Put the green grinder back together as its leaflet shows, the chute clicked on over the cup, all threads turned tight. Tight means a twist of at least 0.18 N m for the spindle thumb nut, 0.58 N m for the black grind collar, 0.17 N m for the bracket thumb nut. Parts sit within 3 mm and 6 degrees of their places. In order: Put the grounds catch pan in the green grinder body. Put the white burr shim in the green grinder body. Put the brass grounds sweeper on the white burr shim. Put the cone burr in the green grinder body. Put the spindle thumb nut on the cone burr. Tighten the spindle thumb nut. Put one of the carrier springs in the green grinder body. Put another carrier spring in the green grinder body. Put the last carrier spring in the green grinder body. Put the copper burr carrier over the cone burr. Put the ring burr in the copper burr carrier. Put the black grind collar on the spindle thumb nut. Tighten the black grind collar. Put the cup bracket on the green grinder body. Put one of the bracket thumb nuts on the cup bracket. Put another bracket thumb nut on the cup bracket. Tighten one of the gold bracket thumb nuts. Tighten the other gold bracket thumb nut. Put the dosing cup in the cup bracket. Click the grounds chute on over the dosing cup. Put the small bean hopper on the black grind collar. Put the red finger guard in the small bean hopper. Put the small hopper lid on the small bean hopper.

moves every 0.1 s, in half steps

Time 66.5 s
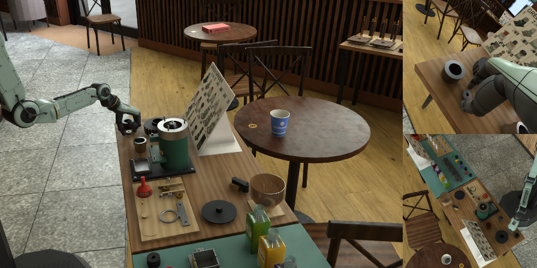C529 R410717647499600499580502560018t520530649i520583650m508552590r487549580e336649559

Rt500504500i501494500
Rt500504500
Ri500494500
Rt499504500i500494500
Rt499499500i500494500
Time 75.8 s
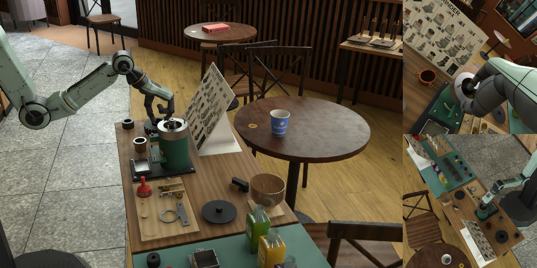C529 R457668582498600498597502523018t519527649i521576648m508553589r487548579e353647552

R548502500i499506501
R541500473i498512502
R521500452i497514503
R504500438i495520504
R483500437i493521503
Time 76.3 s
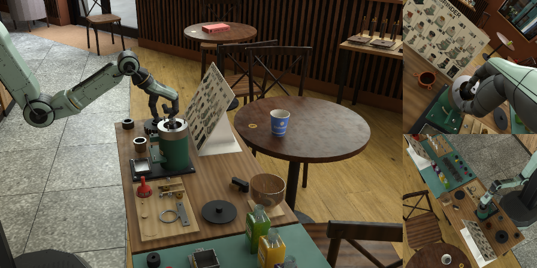C529 R459668581498600500596502528019t519528649i526580650m508553589r487548579e357646551

R473504447i491520502
R482506476i489512500
R499504502i487503499
R527504513i488497498
R547504511i490496498
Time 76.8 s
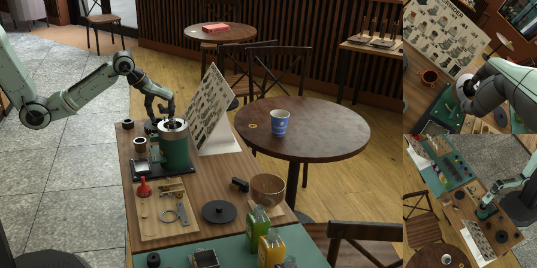C529 R457668583498600499596502527023t519527648i519587650m508553589r487548579e353647551

R550504489i493499499
R545502470i494502500
R532500477
R518496497i497495499
R508498507i500495499
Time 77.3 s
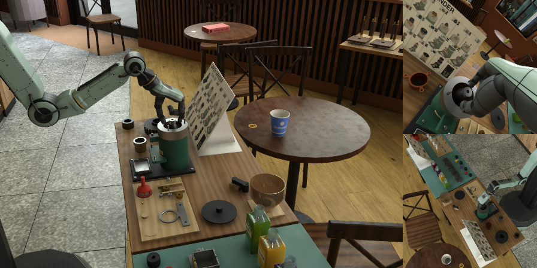C529 R465668579498600499597502524024t519527649i519589651m508553589r487548579e361644552

Ri501495499
R502500501
hold
R500500496
R500500496
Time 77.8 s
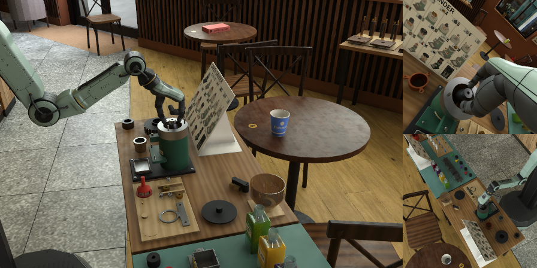C529 R465668580498600499597502524022t519528649i520585650m508553589r487548579e361644552

hold
R500500500
hold
hold
R492500498
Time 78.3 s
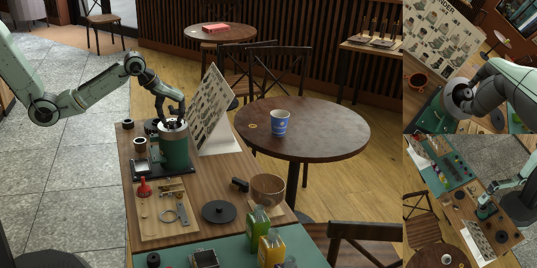C529 R465668579498600499597502524022t519528649i520585650m508553589r487548579e361644552

R483498493
R482498478
R480500466i500498500
R466502471
R452502491i500493499
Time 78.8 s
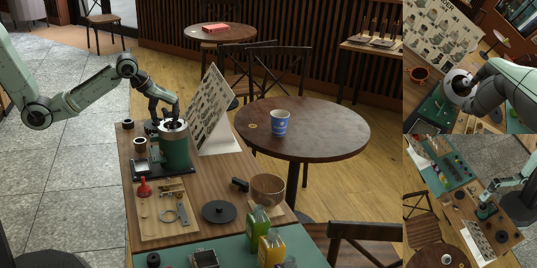C529 R459668574499600499597502523024t519527649i519588650m508553589r487548579e355646550

R459500523i501493499
R478500550
R512502551
R539504532i500501500
R539502504i499505501
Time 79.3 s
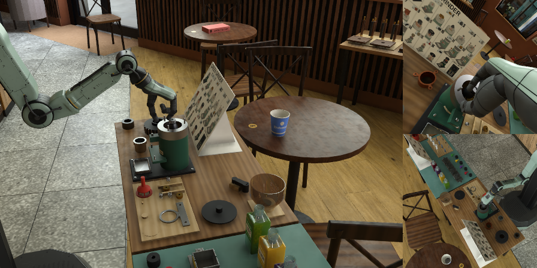C529 R459668583498600498597502524017t519528649i522575648m508553589r487548579e355646552

R524502482i498510502
R513502469i497512502
R507502460i496515503
R502502453i496517503
R497502450i495517502
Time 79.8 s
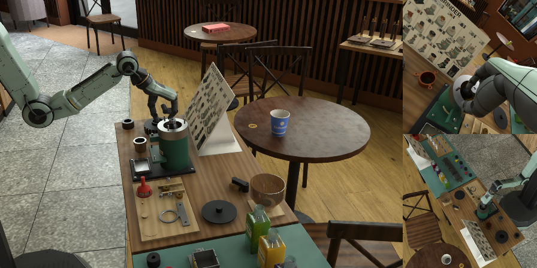C529 R458668581498600500596502527020t519528649i525581650m508553589r487548579e356646551

R494504450i493516501
R496506451i491513500
R498506448i489509500
R500506447i487504499
R497504466i486499499
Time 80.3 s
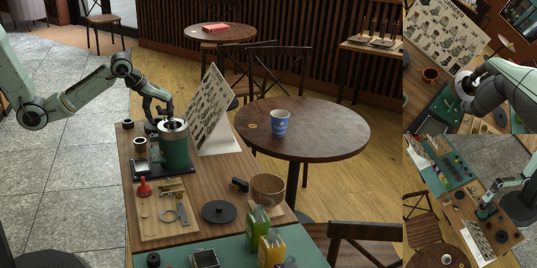C529 R454668579499600500595501530028t519527648i529597652m508553589r487548579e352647549

R493504492i484494498
R505504512i485490498
R521504524i490494498
R535502531i492499499
R543502522
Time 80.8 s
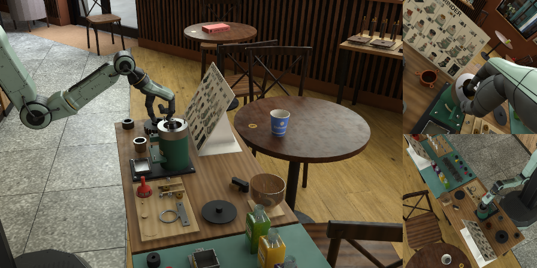C529 R457668583498600499597502524020t519527649i520580650m508553589r487548579e354646552

R535502499500502500500i491506499
R521502475i491505499
R507500463i491503498
R499498462
R489500466i493493498
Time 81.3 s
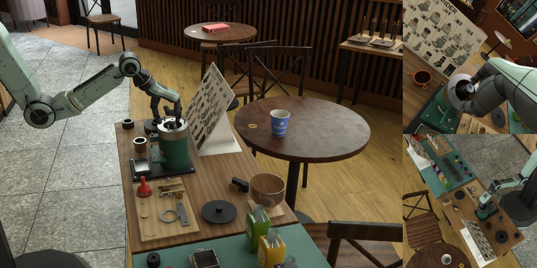C529 R461669578498600499597502525027t519528649i518596651m508553589r487548579e357646551

R482500476i494488498
R477500484i495484498
R475502491i496482497
R476502489i497480497
R479500493i497481497
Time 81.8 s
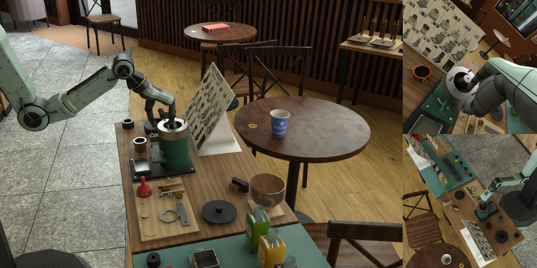C529 R456669573498600499597502524020t519527649i520582649m508553589r487548579e353647549

R479500513i496489498
R481500533i498502500
R495502545i498507501
R514502545i499508501
R530500531500500500500
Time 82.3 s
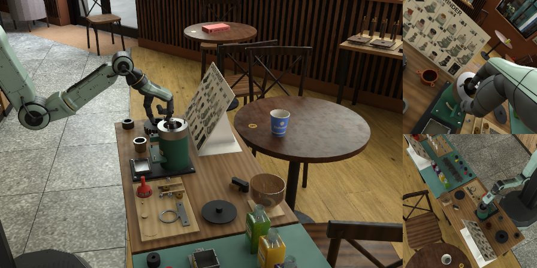C529 R456669583498600499597502524021t519528649i520583650m508553589r487548579e352647552

R541498512
R546498487
R545500470
R528500475i499502500
hold
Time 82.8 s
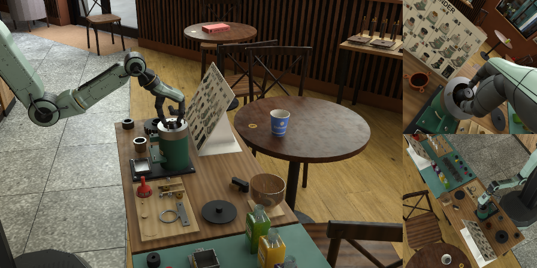C529 R466669580498600499597502524022t519528649i520585650m508553589r487548579e361644552

hold
Ri500499500
R500500500i500499500
hold
hold
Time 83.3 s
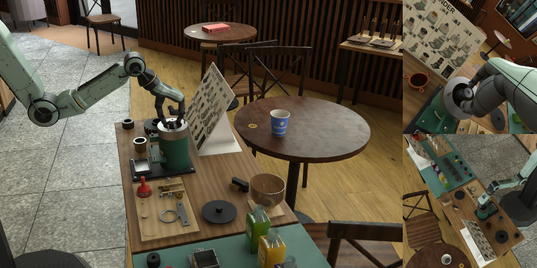C529 R465669579498600499597502524022t519527648i520585650m508553589r487548579e361644552

R503500499
hold
hold
hold
hold
R490498510
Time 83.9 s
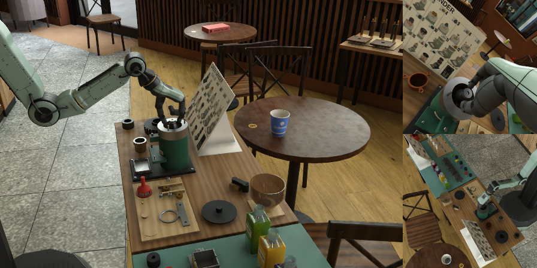C529 R466669579498600499597502524022t519527649i520585650m508553589r487548579e361644552

R482498520
R479498520
R481500512
R487502495
R496500479
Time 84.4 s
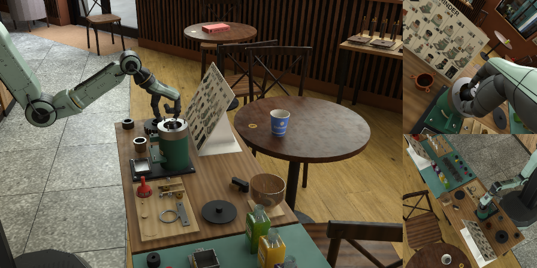C529 R461669583499600499597502524023t519527649i520586650m508553589r487548579e357645553

R500500472
R498502467
R489502466i499492499
R479502472i499488499
R474502481i500484499
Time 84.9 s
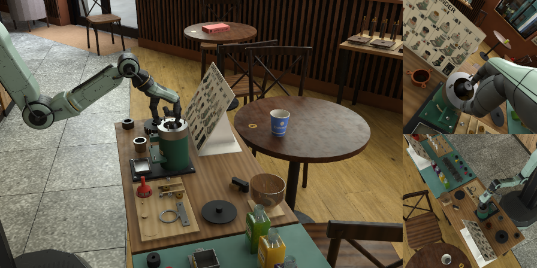C529 R461669576499600499597501524028t519527648i518596651m508553589r487548579e356646550

R473500491i502481498
R476500493i502481498
R481500494i501485497
R480502511i500497499
R482500531i499506501
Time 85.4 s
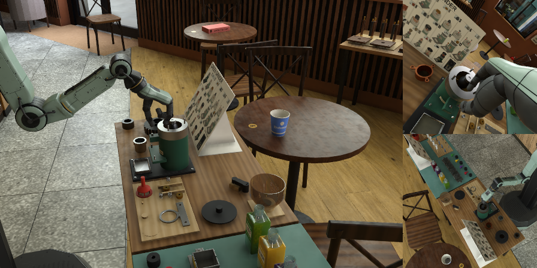C529 R454669575499600499597502524017t519527649i521575648m508553589r487548579e351648549

R496500544i499509502
R513500546
R531500534
R540500511
R530500487
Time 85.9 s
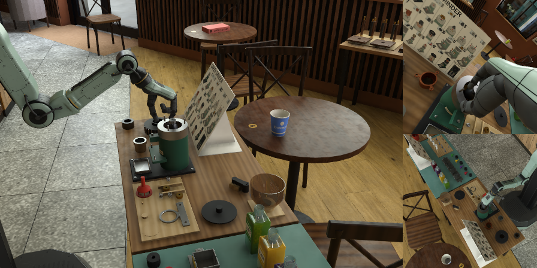C529 R459669584498600498597502524021t519528649i520584650m508553589r487548579e356646553

R518500473
R506500469i499501500
R499500465
R489500466i498494499
R480502470i498489498
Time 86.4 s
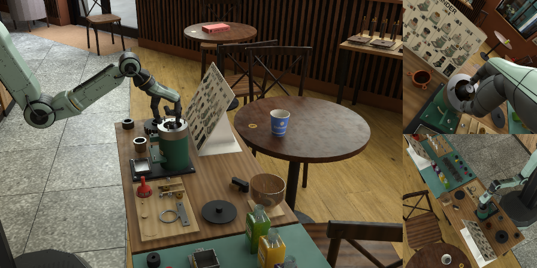C529 R461669578499600499597502524027t519527648i519595651m508553589r487548579e357646551

R473502482i500485498
R470500492i501484498
R474500492i501483497
R478500494i501482497
R477500512i500493499
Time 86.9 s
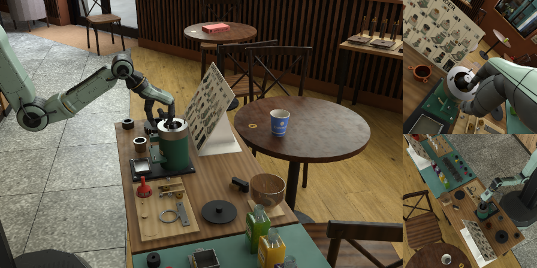C529 R456669573499600499597502524019t519527649i521579648m508553589r487548579e352647549

R478500534i499504501
R495502545i499507502
R514502545i499506501
R530500531
R542498511
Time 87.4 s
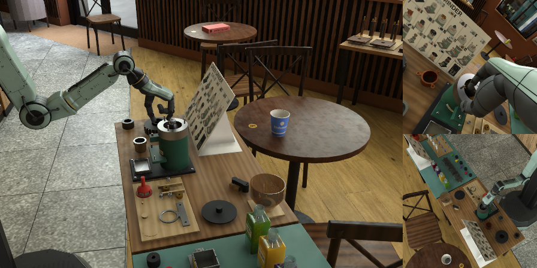C529 R457669584498600498597502524021t519528649i520584650m508553589r487548579e354646552

R547498486i500501500
R547498470
R528500475
R509500489
hold
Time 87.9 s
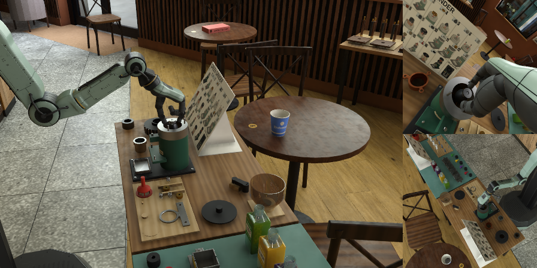C529 R466669579498600499597502524022t519528648i520585650m508553589r487548579e361644552

hold
hold
hold
R494502503
R489502507
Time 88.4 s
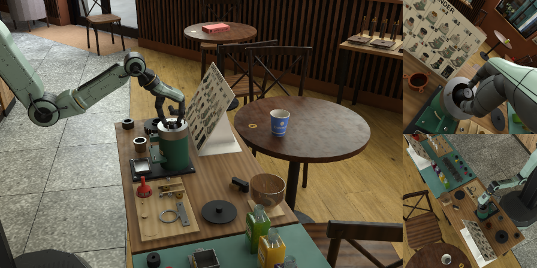C529 R465669580498600499597502524022t519528648i520585650m508553589r487548579e360644552

R492500507
R495500501
R487500495
R475500491
R469502487
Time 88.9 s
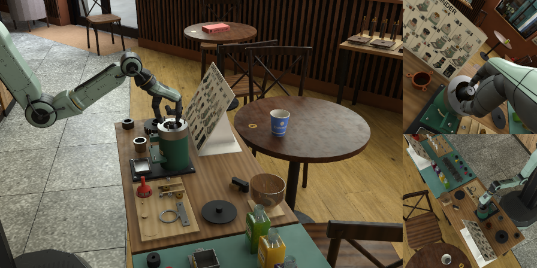C529 R462669580499600499597501524025t519528649i519592650m508553589r487548579e357645552

R468502484i500491499
R472504481i500485499
R475504479i501477498
Ri501470498
Ri502464497
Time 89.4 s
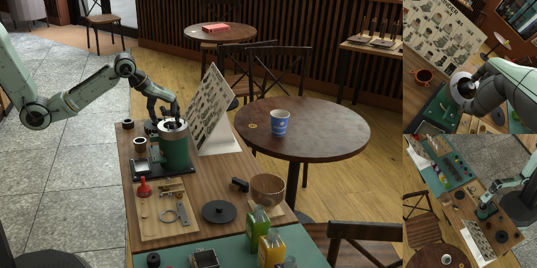C529 R458669578500600499597500525033t519527648i519607650m508553589r487548579e353647550

R484504488i503460495
Ri504456494
Ri505453492
R476504489i506450491
R469504487i508449489
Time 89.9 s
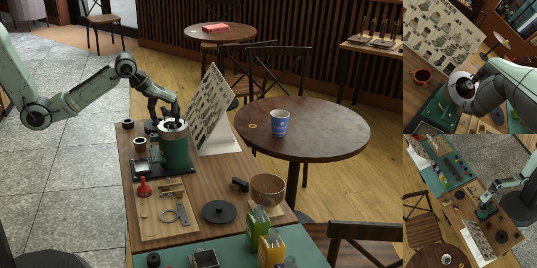C529 R459669577500600499597500524031t519527649i517603651m508553589r487548579e353647550

R463504488i508449488
R459504491i508448488
R461504496i508449488
R479496504i499504502
Ri495526509
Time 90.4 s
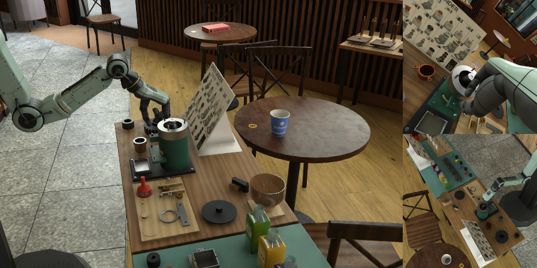C529 R452669575499600499597501524007t519527649i525555640m508553589r487548579e349648549

R505504499i495528509
Ri497518504
Ri499508502
hold
hold
